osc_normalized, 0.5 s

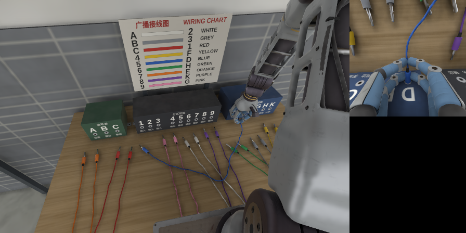R 729 -231 48, 9 0 -100, 0 100 0, 0, tips 18 -7 147, 18 7 147, -18 11 146, -18 -12 146. Base. Head -10 47. Camera 251 176 637, 68 -12 -73, -17 -99 0

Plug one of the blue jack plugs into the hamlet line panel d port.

[-0.039, 0.010, 0.048, 0.000, 0.000, 0.000, 0.71, 0.000, -0.285, 0.141, 0.000, 0.346, 0.216, 0.000, 0.302, 0.189, 0.000, -0.301, 0.189, 0.000, 0.000, 0.000, 0.000, 0.000]
